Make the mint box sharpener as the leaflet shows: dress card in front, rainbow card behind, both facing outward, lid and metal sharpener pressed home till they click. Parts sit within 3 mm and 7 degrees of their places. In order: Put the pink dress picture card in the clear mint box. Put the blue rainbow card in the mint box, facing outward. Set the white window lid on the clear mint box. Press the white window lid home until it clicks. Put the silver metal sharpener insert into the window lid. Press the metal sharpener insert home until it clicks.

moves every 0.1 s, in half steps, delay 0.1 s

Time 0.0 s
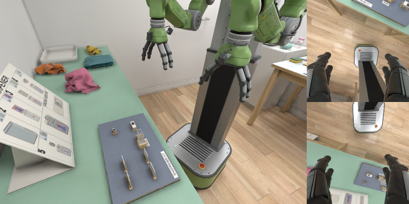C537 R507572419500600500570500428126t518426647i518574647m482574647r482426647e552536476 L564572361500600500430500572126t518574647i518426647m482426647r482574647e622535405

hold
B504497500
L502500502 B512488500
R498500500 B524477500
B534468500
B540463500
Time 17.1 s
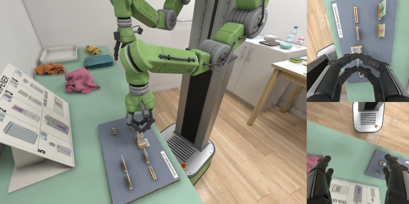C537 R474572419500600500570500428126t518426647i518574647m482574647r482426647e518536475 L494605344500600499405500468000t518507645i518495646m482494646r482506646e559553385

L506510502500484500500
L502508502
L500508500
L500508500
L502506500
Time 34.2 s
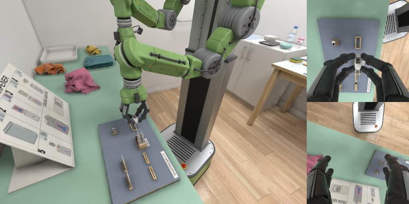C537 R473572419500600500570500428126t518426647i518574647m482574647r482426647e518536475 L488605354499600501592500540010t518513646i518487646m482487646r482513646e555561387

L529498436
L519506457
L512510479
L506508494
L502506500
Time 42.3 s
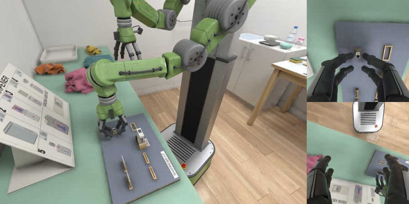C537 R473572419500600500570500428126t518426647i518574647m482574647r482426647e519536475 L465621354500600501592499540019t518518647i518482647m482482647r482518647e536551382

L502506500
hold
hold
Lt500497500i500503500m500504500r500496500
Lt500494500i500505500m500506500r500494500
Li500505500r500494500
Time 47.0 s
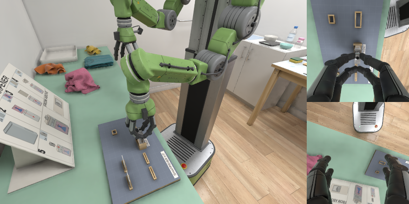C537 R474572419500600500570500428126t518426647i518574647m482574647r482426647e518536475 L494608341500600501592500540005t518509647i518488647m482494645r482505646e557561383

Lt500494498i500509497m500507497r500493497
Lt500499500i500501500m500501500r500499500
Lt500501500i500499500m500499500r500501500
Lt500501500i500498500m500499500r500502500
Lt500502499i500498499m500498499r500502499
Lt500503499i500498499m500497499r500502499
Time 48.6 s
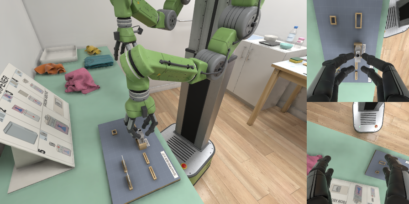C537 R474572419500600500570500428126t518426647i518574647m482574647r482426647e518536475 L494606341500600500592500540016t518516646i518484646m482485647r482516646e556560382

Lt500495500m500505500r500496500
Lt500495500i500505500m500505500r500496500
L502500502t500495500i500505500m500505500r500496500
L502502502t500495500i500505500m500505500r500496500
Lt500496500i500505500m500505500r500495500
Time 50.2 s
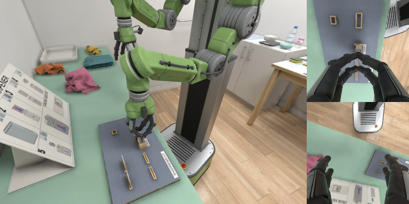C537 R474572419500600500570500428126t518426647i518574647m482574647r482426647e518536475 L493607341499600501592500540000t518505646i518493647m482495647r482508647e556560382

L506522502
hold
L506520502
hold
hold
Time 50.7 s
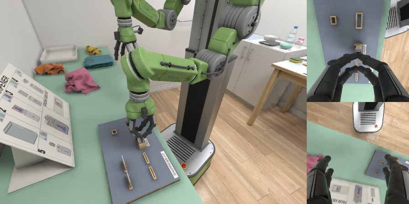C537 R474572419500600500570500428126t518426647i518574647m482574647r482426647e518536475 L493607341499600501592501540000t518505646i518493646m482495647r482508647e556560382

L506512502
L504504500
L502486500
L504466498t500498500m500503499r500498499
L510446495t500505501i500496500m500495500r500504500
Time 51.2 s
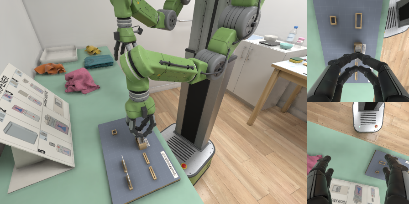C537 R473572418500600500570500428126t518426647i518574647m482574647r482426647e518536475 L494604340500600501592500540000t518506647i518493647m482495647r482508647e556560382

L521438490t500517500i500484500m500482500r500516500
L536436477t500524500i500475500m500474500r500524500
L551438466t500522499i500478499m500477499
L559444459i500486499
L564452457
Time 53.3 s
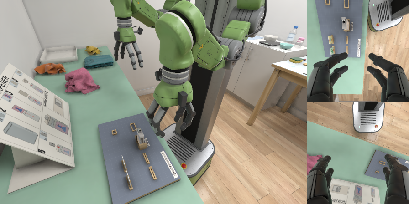C537 R474572419500600500570500428126t518426647i518574647m482574647r482426647e518536475 L516583324500600501592500540050t518533646i518467646m482467646r482532647e564548378

hold
hold
hold
hold
hold
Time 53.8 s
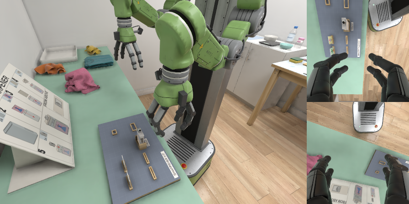C537 R474572419500600500570500428126t518426647i518574647m482574647r482426647e518536475 L516583325500600501592500540050t518533646i518467646m482467646r482532647e564548378

hold
hold
hold
hold
hold
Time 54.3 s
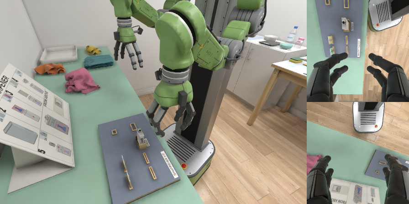C537 R474572419500600500570500428126t518426647i518574647m482574647r482426647e518536475 L516583325500600501592500540050t518533646i518467646m482467646r482532647e564548378

done
